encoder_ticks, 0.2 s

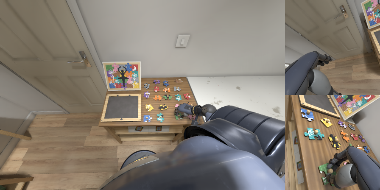R joints -35 14 37 115 59 -66 -51, 271 -410 23, 0 0 -100, 94 34 0, 10, tips 15 34 125, 24 59 126, 6 60 125, -10 40 66, -21 39 59. L joints 48 117 -36 143 89 -55 42, 351 355 385, 0 0 -100, -100 0 0, 96, tips 15 12 123, 21 -106 124, 4 -106 125, -13 -107 122, -28 -104 102. Torso joints 796. Base. Head -26 54. Camera 116 -32 697, 53 -26 -81, -44 -90 0
1649,2212,2469,3352,2715,1296,1466,10,15,34,125,24,59,126,6,60,125,-10,40,66,-21,39,59,2596,3379,1635,3671,3058,1422,2523,96,15,12,123,21,-106,124,4,-106,125,-13,-107,122,-28,-104,102,796,0,0,2048,1754,2662

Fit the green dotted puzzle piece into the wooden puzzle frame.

1649,2211,2468,3351,2715,1296,1466,1,15,39,125,24,53,126,6,55,125,-10,40,66,-21,39,59,2595,3378,1636,3671,3058,1421,2523,96,15,12,123,21,-106,124,4,-106,125,-13,-107,122,-28,-104,102,796,0,0,2048,1754,2662
